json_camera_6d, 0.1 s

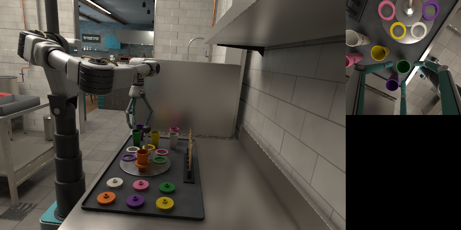R -183 50 1059, -7 96 27, -100 -8 4, 69, tips 0 -41 199, 35 20 200, -35 20 199. Base. Camera 462, 6 -96 -26
{"arm": {"position": [-0.183, 0.050, 1.059], "rotation": [-0.058, 0.264, -0.963, -0.996, -0.079, 0.038], "gripper": 0.069, "thumb": [0.000, -0.041, 0.199], "index": [0.035, 0.020, 0.200], "middle": [-0.035, 0.020, 0.199]}, "base": [0.000, 0.000, 0.000]}

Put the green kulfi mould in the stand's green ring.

{"arm": {"position": [-0.184, 0.077, 1.066], "rotation": [-0.058, 0.264, -0.963, -0.996, -0.079, 0.038], "gripper": 0.058, "thumb": [0.000, -0.036, 0.199], "index": [0.030, 0.017, 0.200], "middle": [-0.032, 0.018, 0.199]}, "base": [0.000, 0.000, 0.000]}
